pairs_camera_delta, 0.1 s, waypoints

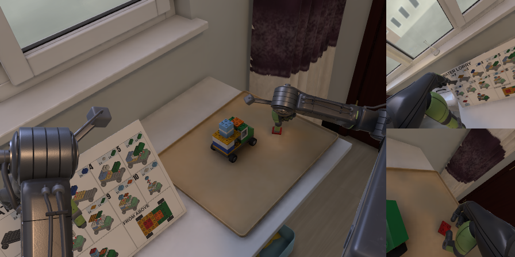R 287 -9 1164, 9 73 67, 27 -67 69, 12, tips 17 28 106, 18 66 108, 6 44 74, -10 40 66, -21 39 59. L -232 133 584, 10 73 67, 84 30 -45, 96, tips 15 12 123, 21 -106 124, 4 -106 125, -13 -107 122, -28 -104 102. Base. Camera 835, -9 -73 -67

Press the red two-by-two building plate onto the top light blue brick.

R: position x=+1 y=+11 z=+12 grip=-1 thumb thumb_x=+0 thumb_y=+0 thumb_z=+0 index index_x=+0 index_y=+0 index_z=+0 middle middle_x=+0 middle_y=+0 middle_z=+0 ring ring_x=+0 ring_y=+0 ring_z=+0 little little_x=+0 little_y=+0 little_z=-1 | L: position x=-1 y=+1 z=+0 rotation rx=+0.0 ry=+0.0 rz=+0.0 | base forward=+0 left=+0 turn_left=+0.0
